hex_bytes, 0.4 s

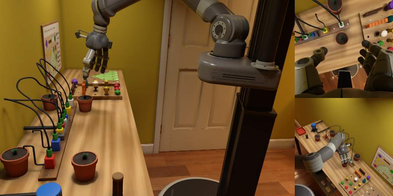R -236 281 1068, -21 98 4, 19 0 98, 102, tips 0 -64 176, 30 61 178, 0 61 178, -30 61 178. Camera 481, 2 35 94, 100 -6 0

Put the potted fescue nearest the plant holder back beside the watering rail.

done
